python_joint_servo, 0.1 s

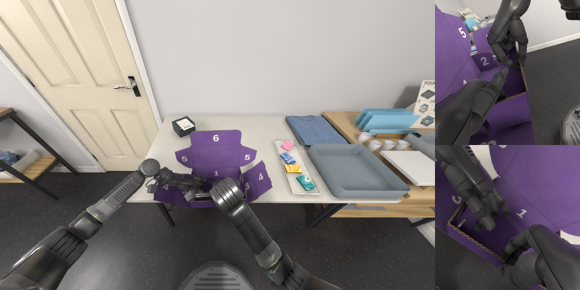R joints 15 -1 -41 117 -11 -104 34, 364 -2 840, -12 -1 -99, 99 6 -12, 0, tips 15 40 124, 24 52 124, 6 52 125, -10 42 56, -22 42 51. L joints 31 36 -40 89 91 -72 -44, 397 115 804, -28 -25 -93, -28 94 -17, 0, tips 56 -104 74, 21 -84 125, 4 -93 125, -18 -143 99, -40 -121 88. Torso joints 311. Base. Head 0 41. Camera 88 1 1408, 73 0 -68, 0 -100 0
right.servo_j([0.263, -0.021, -0.715, 2.044, -0.185, -1.811, 0.591])
right.gripper.move(0.000)
right.move_thumb(0.015, 0.040, 0.124)
right.move_index(0.024, 0.052, 0.124)
right.move_middle(0.006, 0.052, 0.125)
right.move_ring(-0.010, 0.042, 0.056)
right.move_little(-0.022, 0.042, 0.051)
left.servo_j([0.549, 0.630, -0.693, 1.559, 1.594, -1.250, -0.770])
left.gripper.move(0.000)
left.move_thumb(0.056, -0.104, 0.074)
left.move_index(0.021, -0.084, 0.125)
left.move_middle(0.004, -0.093, 0.125)
left.move_ring(-0.018, -0.143, 0.099)
left.move_little(-0.040, -0.121, 0.088)
torso.move(0.311)
base.move(0.000, 0.000, 0.000)
head.move(0.001, 0.721)

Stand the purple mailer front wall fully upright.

right.servo_j([0.265, -0.022, -0.713, 2.039, -0.183, -1.809, 0.591])
right.move_thumb(0.020, 0.077, 0.103)
right.move_index(0.020, 0.037, 0.116)
right.move_middle(0.004, 0.034, 0.114)
left.servo_j([0.550, 0.626, -0.697, 1.549, 1.598, -1.256, -0.769])
left.move_thumb(0.056, -0.104, 0.075)
left.move_middle(0.004, -0.094, 0.125)
left.move_ring(-0.017, -0.143, 0.100)
